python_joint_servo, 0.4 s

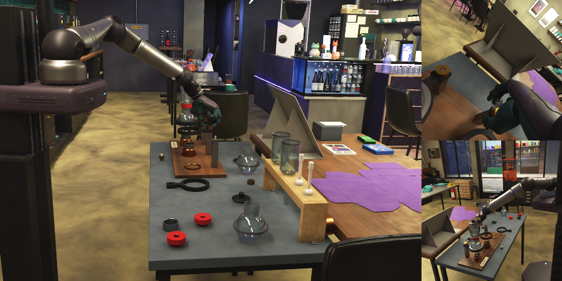R joints -83 80 -49 68 45 22 24, 476 527 150, 0 0 -100, 96 28 0, 32, tips 16 23 124, 24 70 126, 6 70 125, -10 40 66, -21 39 60. Torso joints 825. Base. Camera 597 -1230 544, -6 96 -26, 100 7 3
arm.servo_j([-1.442, 1.390, -0.862, 1.183, 0.779, 0.392, 0.422])
arm.gripper.move(0.032)
arm.move_thumb(0.016, 0.023, 0.124)
arm.move_index(0.024, 0.070, 0.126)
arm.move_middle(0.006, 0.070, 0.125)
arm.move_ring(-0.010, 0.040, 0.066)
arm.move_little(-0.021, 0.039, 0.060)
torso.move(0.825)
base.move(0.000, 0.000, 0.000)

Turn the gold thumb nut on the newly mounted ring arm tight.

arm.servo_j([-1.407, 1.264, -0.739, 1.403, 0.815, 0.225, 0.238])
arm.gripper.move(0.031)
arm.move_thumb(0.016, 0.024, 0.124)
base.move(0.000, 0.000, 0.001)
